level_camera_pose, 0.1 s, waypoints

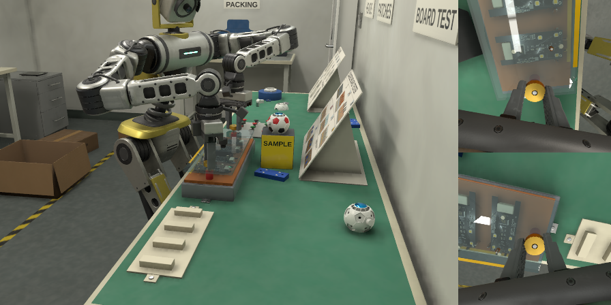R -50 396 1046, 0 100 0, 24 0 -97, 27. L 17 396 1389, 0 100 0, -86 0 51, 27. Base. Camera 1291, 0 33 94, 100 0 0
R488599511500600500524500403027 L504599597500600500414500551027 B500500500

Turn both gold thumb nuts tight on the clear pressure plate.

R488599511500600500525500403038 L504599597500600500413500550038
